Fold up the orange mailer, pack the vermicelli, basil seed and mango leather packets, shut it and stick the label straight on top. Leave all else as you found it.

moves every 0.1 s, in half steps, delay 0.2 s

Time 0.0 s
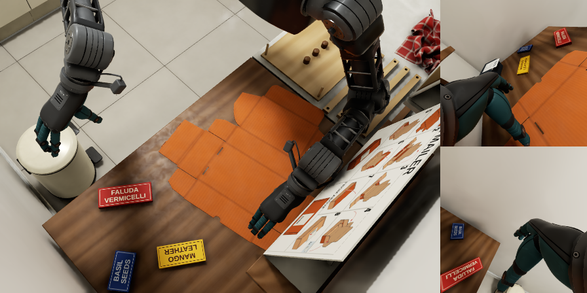C565 R427700348499600501427500431096t515488623i521606624m504606625r487607622e424669452 L542751320500600499572501569096t515512623i521394624m504394625r487393622e614733401

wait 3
R500502500e500496500 L500502500e499492504
Re500492502 Le500484508
Re500490502 Le500480510
Re500490502 Le500480510
Re500486502 Le500476510
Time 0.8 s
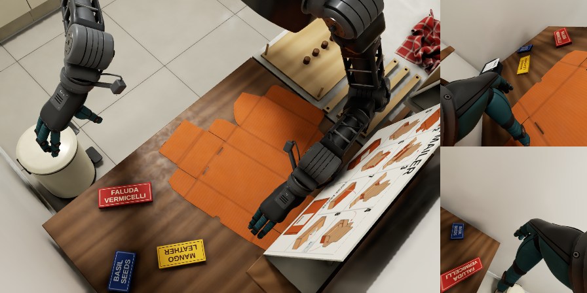C565 R427700348499600501427500431096t515488623i521606624m504606625r487607622e424667452 L542751320500600499572501569096t515512623i521394624m504394625r487393622e614730402

Re501484504 Le498472511
Re501482504 Le499468513
Re501482504 Le499466513
Re501480504 Le499462513
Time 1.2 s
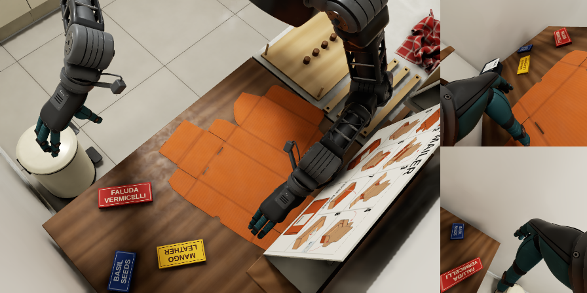C565 R427700348499600501427500431096t515488623i521606624m504606625r487607622e424664453 L542751320500600499572501569096t515512623i521394624m504394625r487393622e614725404

Re501478504 Le497460513
Re503476503 L500502502e497458513
Re503476503 Le497458513
R500502500e503476503 Le497458511
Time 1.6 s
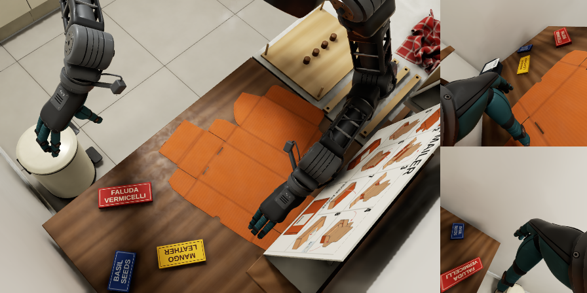C565 R427700348499600501427500431096t515488623i521606624m504606625r487607622e424660453 L542751320500600499572501569096t515512623i521394624m504394625r487393622e614717407

Re503476503 Le496458509
Re504474501 Le496458507
Re504474501 Le496458507
Re504474501 Le493458506
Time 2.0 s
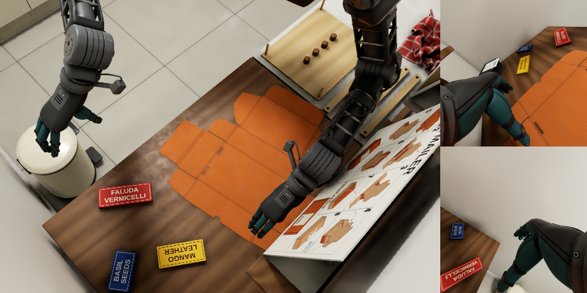C565 R427700348499600501427500431096t515488623i521606624m504606625r487607622e425655454 L542752320500600499572501569096t515512623i521394624m504394625r487393622e613708408

Re504474501 Le493458506
Re506474501 Le493458504
Re506474501 Le495458503
Re506476501 Le494458501
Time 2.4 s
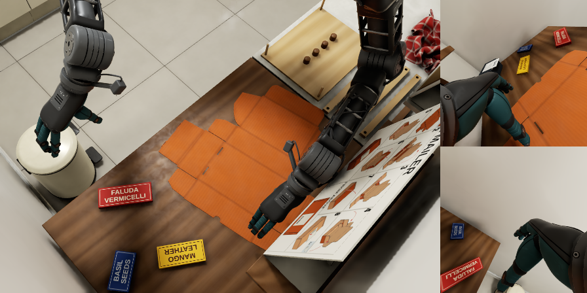C565 R427700348499600501427500431096t515488623i521606624m504606625r487607622e426649454 L542751320500600499572501569096t515512623i521394624m504394625r487393622e612699409

Re508474500 Le492460502
Re508474500 L502498501e492460502
Re508476500 Le494462499
R500498500e506480499 Le494468499
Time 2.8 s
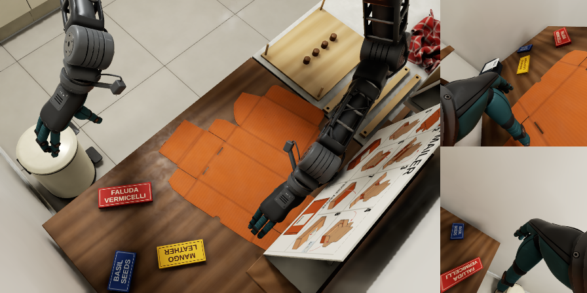C565 R427700348499600501427500431096t515488623i521606624m504606625r487607622e428644454 L542751320500600499572501569096t515512623i521394624m504394625r487393622e610691409

Re506484499 Le493474498
Re504486499 Le495480497
Re504488499 Le498482499
L500498500
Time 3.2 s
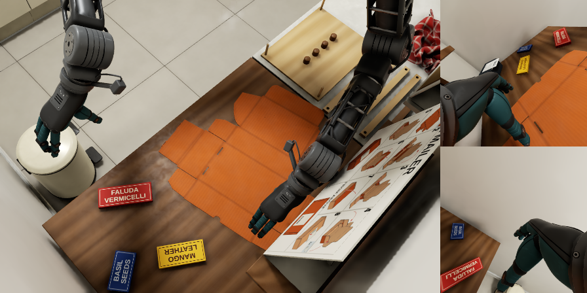C565 R427700348499600501427500431096t515488623i521606624m504606625r487607622e429640454 L542751320500600499572501569096t515512623i521394624m504394625r487393622e609685409

Re502492500 Le498490499
hold
hold
hold
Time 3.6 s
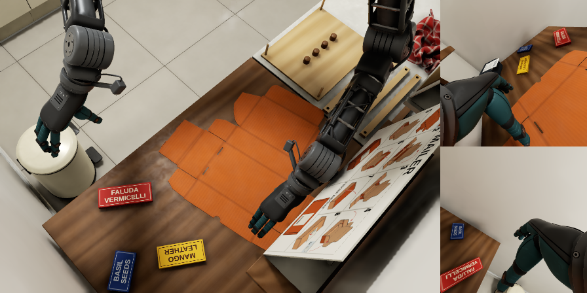C565 R427700348499600501427500431096t515488623i521606624m504606625r487607622e429638454 L542751320500600499572501569096t515512623i521394624m504394625r487393622e609683409

hold
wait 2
L500500502
L498504509501500498500e502498500
L492508518501500494500e506496501
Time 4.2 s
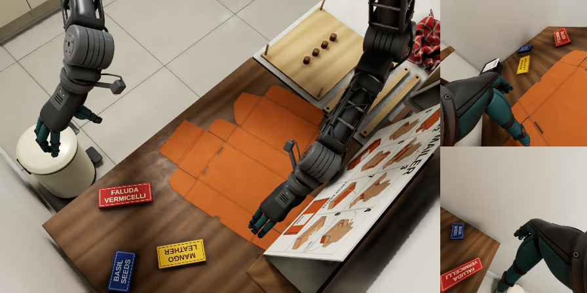C565 R427700348499600501427500431096t515488623i521606624m504606625r487607622e429639454 L542751320500600499572501569096t515512623i521394624m504394625r487393622e609683409

L487514532502500489500e512494499
L486518543501498487500e516494500
L484518553501498487500e519492502
L483520564499498486500e523488503
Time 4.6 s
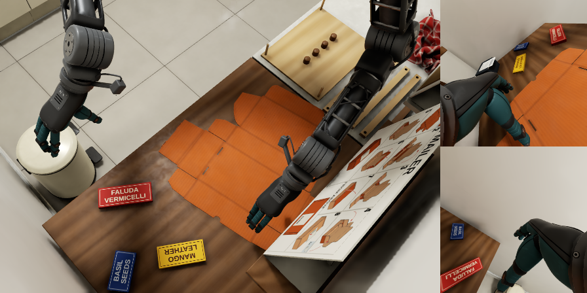C565 R427700348499600501427500431096t515488623i521606624m504606625r487607622e429638454 L540754326506600500572495569096t515512623i521394624m504394625r487393622e611682409

L481520575497498486500e525486502
L479518583493498489500e529484501
L477514592492498492500e531484501
L477508600489498497500e531482501
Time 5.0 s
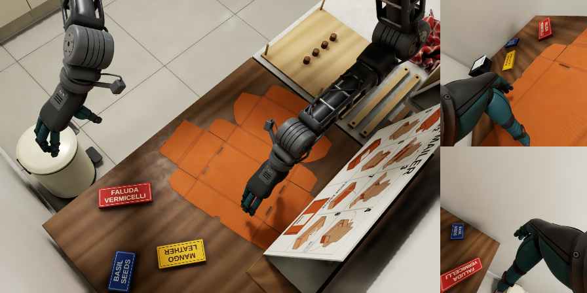C565 R427700348499600501427500431096t515488623i521606624m504606625r487607622e429638454 L536758343516599497570491571096t515512623i521394624m504394625r487393622e616679410

L476502605488498503500e532480503
L478496610490500509500e532478503
L476488611491500513500e531480501
L478482612492502518500e531480499
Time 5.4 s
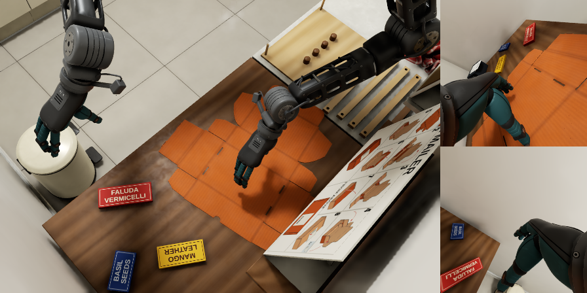C565 R427700348499600501427500431096t515488623i521606624m504606625r487607622e429638454 L531758364513599489569498572096t515512623i521394624m504394625r487393622e622675410

L481476610495502520500e529480499
L484472603499502521500e525480500
L485472592501502522500e520482499
L490474577503502520500e518484498
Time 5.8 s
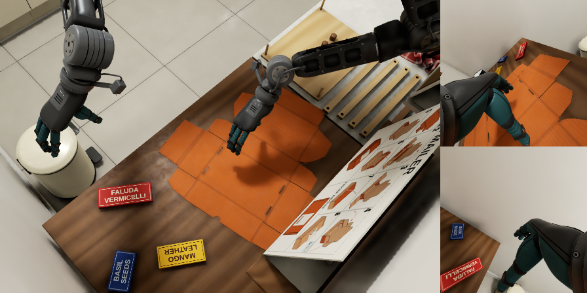C565 R427700348499600501427500431096t515488623i521606624m504606625r487607622e429638454 L526753386499599486570511571096t515512623i521394624m504394625r487393622e628671411

L494478561502502516500e514488499
L494482545503502512500e510492500
L498490525e506496499
L500496510500500502500
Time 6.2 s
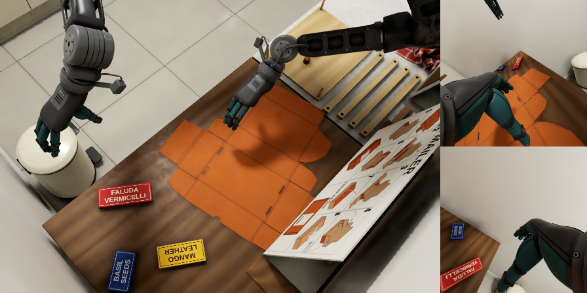C565 R427700348499600501427500431096t515488623i521606624m504606625r487607622e429638454 L525749397489599487569517570096t515512623i521394624m504394625r487393622e631669411

hold
hold
hold
L500500498
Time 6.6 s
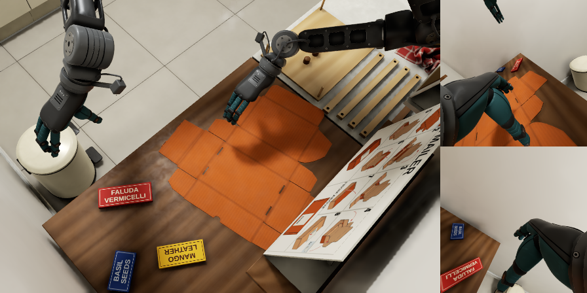C565 R427700348499600501427500431096t515488623i521606624m504606625r487607622e429638454 L525749399488598487569517570096t515512623i521394624m504394625r487393622e631669411

R502502500500500498500
R505506503501500496500
R510512506502502493500
R517516510502502489500
R524522513502502483500
R527526516503504479500e498506509
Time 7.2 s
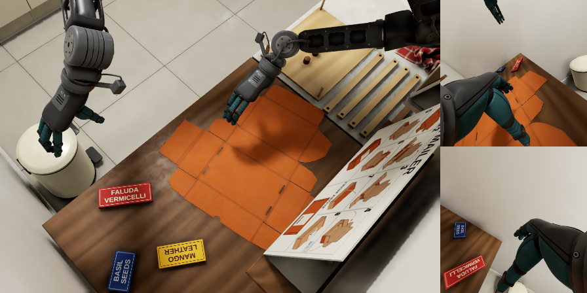C565 R430703349506600502427505432096t515488623i521606624m504606625r487607622e430640454 L525749398488598487569517570096t515512623i521394624m504394625r487393622e631669411

R531530519505506476500e498504507
R540532521505506472500e498508511
R547536525506506468500e499514513
R552536528506508466500e499516515
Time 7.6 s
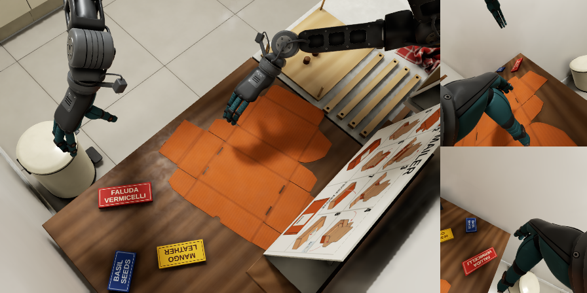C565 R437708353521598504427518435096t515488623i521606624m504606625r487607622e429641456 L525749398488598487569517570096t515512623i521394624m504394625r487393622e631669411

R557534531507508461500e498518519
R564532534508510457500e498518519
R569530537509512454500e499520521
R571526536509514453500e499520523
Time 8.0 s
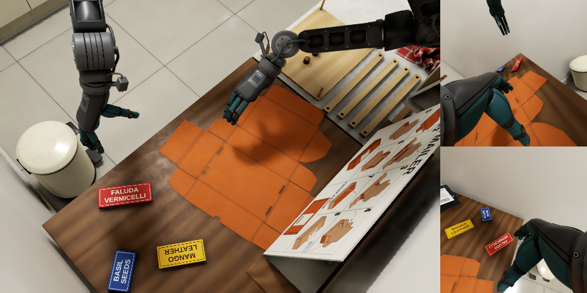C565 R450715359547588506431541441096t515488623i521606624m504606625r487607622e429645460 L525749398488598487569517570096t515512623i521394624m504394625r487393622e631669411

R573522538510516448500e500520525
R575514539511520446500e500522525
R579506538515520443500e502524526
R577498537516522440500e503524528
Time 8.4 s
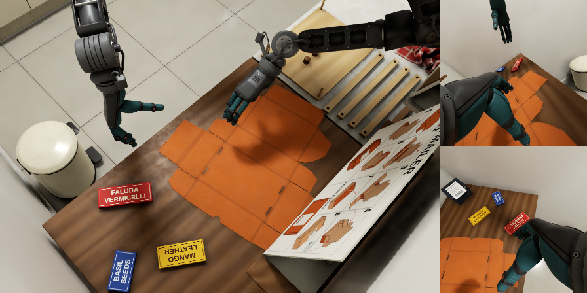C565 R468719368579562504447571454096t515488623i521606624m504606625r487607622e429649465 L525749398488598487569517570096t515512623i521394624m504394625r487393622e631668411

R574490531516524440500e503522528
R567484531518526438500e502522533
R562478528520528438500e502524534
R556474526523530435500e505524536
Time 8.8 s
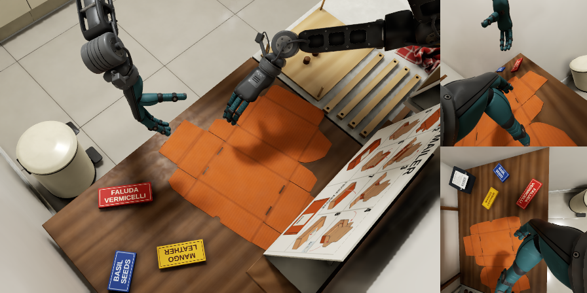C565 R483716373596528495471591469096t515488623i521606624m504606625r487607622e429654471 L525749398488598487569517570096t515512623i521394624m504394625r487393622e631669411

R546468520525532434500e507524535
R537464516525534434500e505522538
R526464512527534434500e506522540
R515466509531536433500e508522539
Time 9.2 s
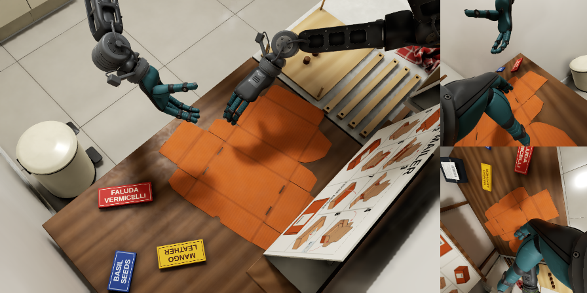C565 R493707377595486473511599487096t515488623i521606624m504606625r487607622e430658478 L525749398488598487569517570096t515512623i521394624m504394625r487393622e631669411

R503466503533536432500e509520539
R495466497533536432500e511520536
R487468489530536431500e516524533
R485468481528536429500e524528529
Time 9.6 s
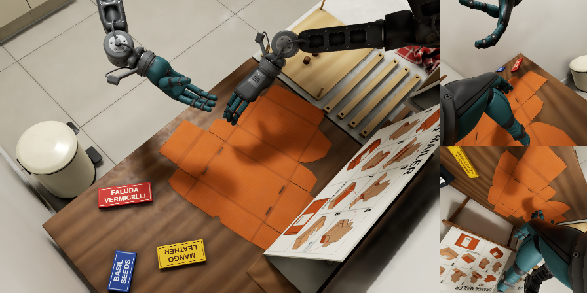C565 R493698376565453440559581500096t515488623i521606624m504606625r487607622e432663486 L525749398488598487569517570096t515512623i521394624m504394625r487393622e631668411

R479468472528536427500e528532524
R471472466527536425500e533534519
R464478463525536424500e539536517
R459488467525536424500e541536517
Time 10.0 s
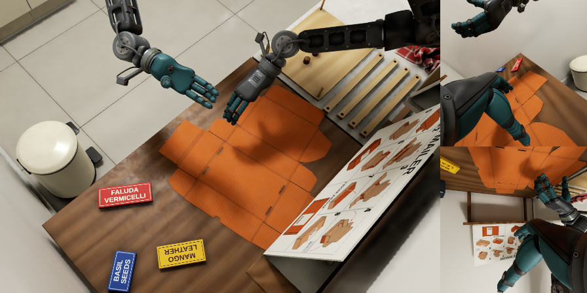C565 R487692370525444421588547495096t515488623i521606624m504606625r487607622e437669491 L525749398488598487569517570096t515512623i521394624m504394625r487393622e631669411

R454502472525534426500e544534518
R452516479527532425500e544532518
R453528485527530425500e544528518
R457538492526528428500e544528518
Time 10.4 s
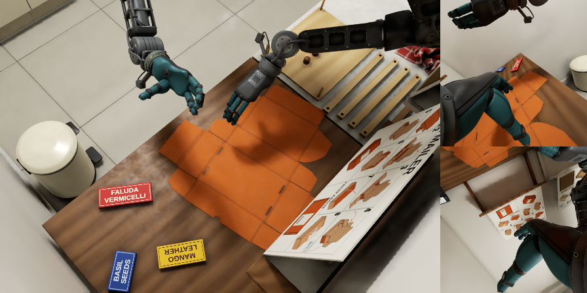C565 R476693364477460411597499475096t515488623i521606624m504606625r487607622e446675494 L525749398488598487569517570096t515512623i521394624m504394625r487393622e631669411

R458546498524526430500e544526520
R464554505524524430500e544524520
R472560511522522431500e542520521
R481564515521522433500e542518519
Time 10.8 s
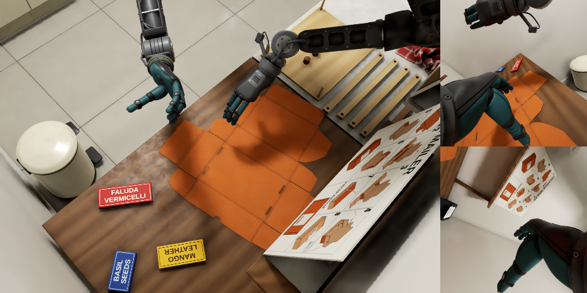C565 R466705363447501415576455452096t515488623i521606624m504606625r487607622e454681498 L525749398488598487569517570096t515512623i521394624m504394625r487393622e631669411

R486564518519520436500e542518519
R490564519520518438500e540516519
R497562521516516440500e538514520
R504560524515516445500e537510518
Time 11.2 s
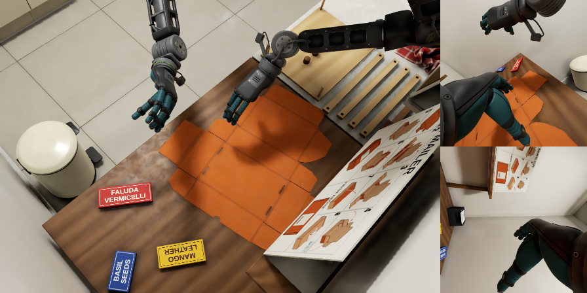C565 R463718367444533424546437438096t515488623i521606624m504606625r487607622e462684502 L525749398488598487569517570096t515512623i521394624m504394625r487393622e631669411

R508558525514514449500e535508516
R512552524513514452500e532508515
R514548523509512454500
R514542523508512457500
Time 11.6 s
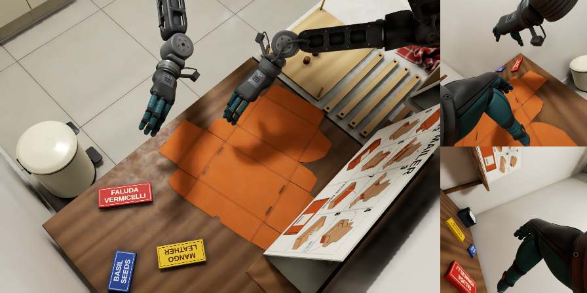C565 R465731372454560434514432428096t515488623i521606624m504606625r487607622e469686505 L525749398488598487569517570096t515512623i521394624m504394625r487393622e631669411

R513538521507510461500
R515532519506510466500
R514528515505508472500e516502506
R514524515504508474500e512502505
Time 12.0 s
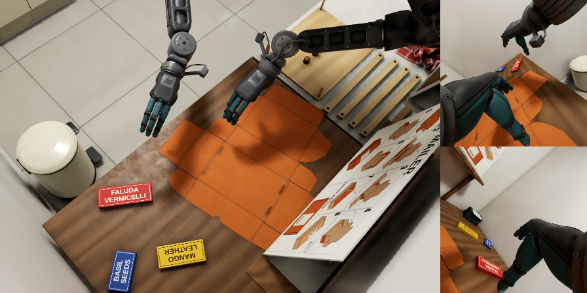C565 R468740377469574441489435425096t515488623i521606624m504606625r487607622e475687508 L525749398488598487569517570096t515512623i521394624m504394625r487393622e631669411

R511520512503506479500
R511516510502504483500
R508510506502504489500
R503508505502502493500
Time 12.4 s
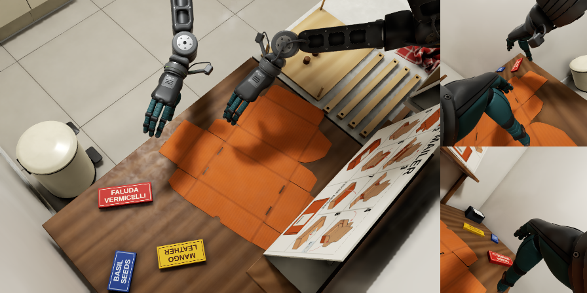C565 R471744379478580444476440424096t515488623i521606624m504606625r487607622e477687509 L525749398488598487569517570096t515512623i521394624m504394625r487393622e631669411

R500504502501502496500
hold
R500500500500500500500
hold
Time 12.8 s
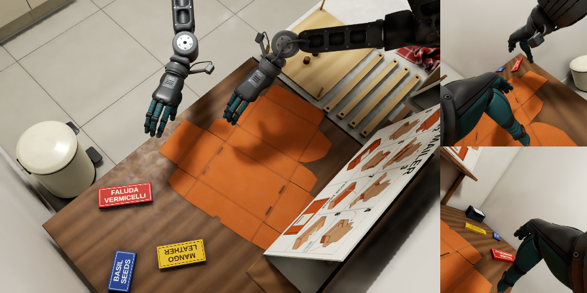C565 R472745380480581445473441424096t515488623i521606624m504606625r487607622e478687509 L525749398488598487569517570096t515512623i521394624m504394625r487393622e631669411

hold
B500500502
B501500507
B503500514
B504500523
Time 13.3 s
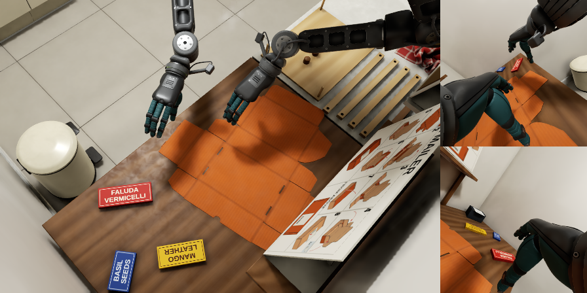C565 R472745380481581444473441424096t515488623i521606624m504606625r487607622e478687509 L525749398488598487568517571096t515512623i521394624m504394625r487393622e631669411

B505500531
B507500538
B508500545
B510499552
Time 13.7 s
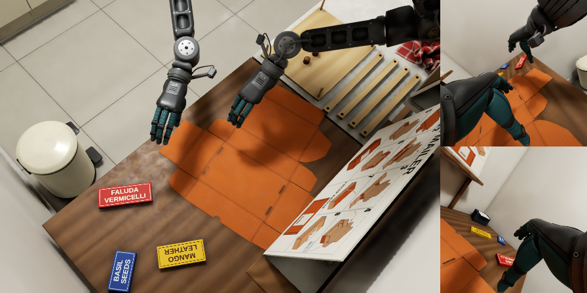C565 R478745373485581443480441422096t515488623i521606624m504606625r487607622e472687502 L529749396489598486562517576096t515512623i521394624m504394625r487393622e633669417

B511499559
B512499565
B513498570
B515496575
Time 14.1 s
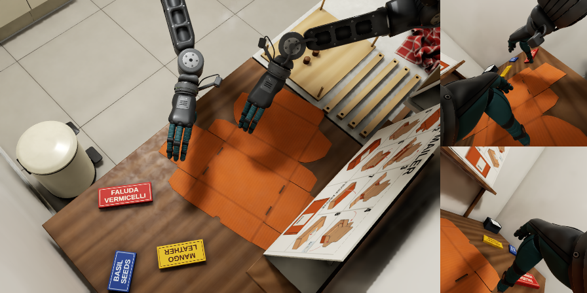C565 R489745360495581441493441419096t515488623i521606624m504606625r487607622e463687487 L536749391492598485549517585096t515512623i521394624m504394625r487393622e636669430

B516495579
B516494582
B516494584
R500500502 B517492586
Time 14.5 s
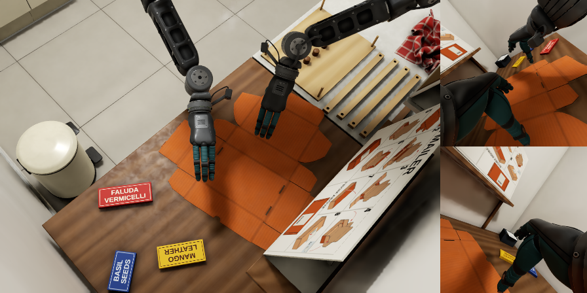C565 R506745347508581442511441420096t515488623i521606624m504606625r487607622e453687465 L545749388495598483529517594096t515512623i521394624m504394625r487393622e634669448

B517491588
B516490589
B515489588
L500500502500500500500 B514488587
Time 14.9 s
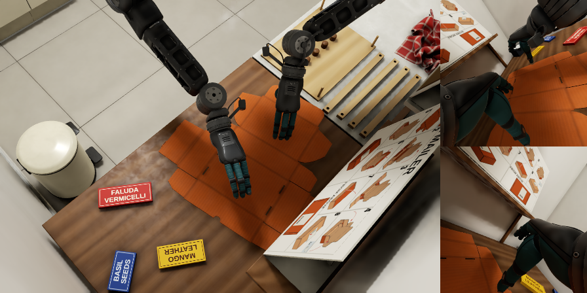C565 R527745339522581445531441425096t515488623i521606624m504606625r487607622e446687439 L554749388499598483505517598096t515512623i521394624m504394625r487393622e626669468

B513487585
B512487583
B511487579
B509488576
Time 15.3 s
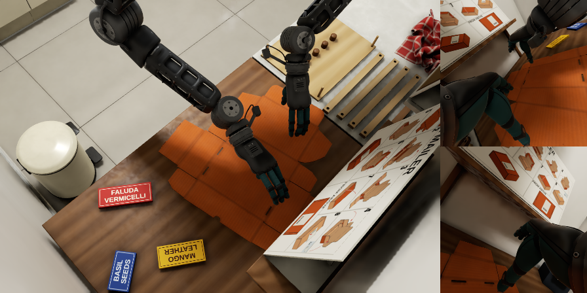C565 R547745337535581453548441435096t515488623i521606624m504606625r487607622e444687415 L562749391503599483481517597096t515512623i521394624m504394625r487393622e612668486

B507488571
B506489566
B505490560
B504491554
